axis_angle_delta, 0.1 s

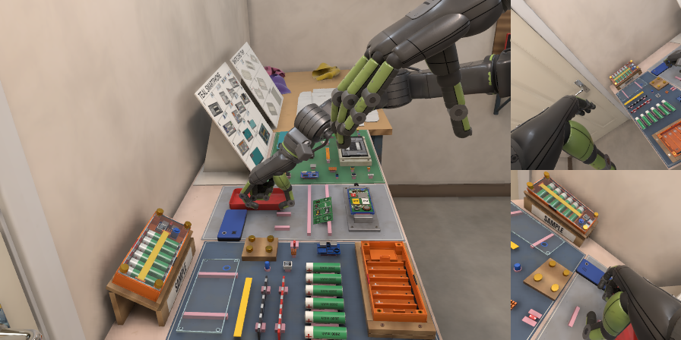R 615 -119 886, 0 4 -100, 100 0 0, 28, tips 16 16 108, 17 75 108, 6 43 75, -10 40 66, -22 39 59. L 419 275 1214, 0 0 -100, -100 0 0, 96, tips 15 12 123, 21 -106 124, 4 -106 125, -13 -107 122, -28 -104 102. Base. Camera 507 700 1368, 14 -90 -42, -99 -12 -7

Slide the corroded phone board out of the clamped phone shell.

right position: -3.0 -1.5 0.0; rotation: 0.85 0.52 0.04 0.9; gripper: 2.4; thumb: -0.1 0.2 0.0; index: 0.1 -0.4 -0.1; middle: 0.0 0.0 0.0; ring: 0.0 0.0 -0.1; little: 0.1 -0.1 0.0
left position: 0.0 0.0 0.0
base: 0.0 0.0 0.0
